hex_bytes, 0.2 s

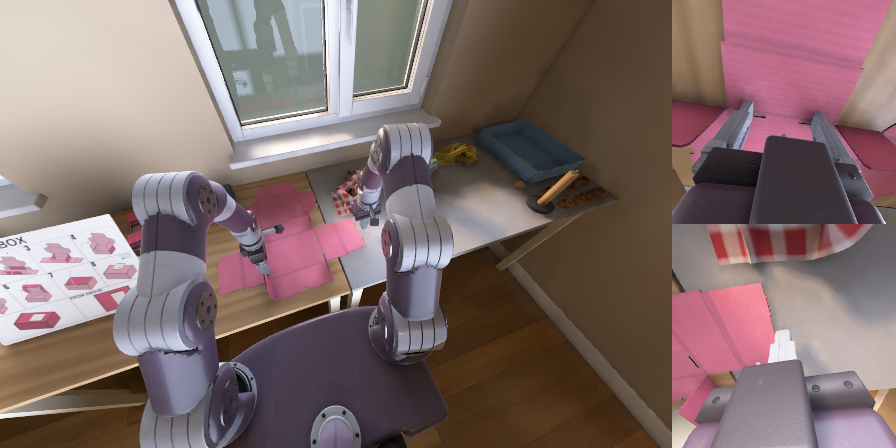R 105 694 501, 0 100 0, 93 0 36, 0. L -258 721 365, 0 100 0, -35 0 94, 84. Base. Camera 1516, 0 81 59, 100 0 0

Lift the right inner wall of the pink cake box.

8207DF9167FE8047E9FFF8008008008008008001AF800800800
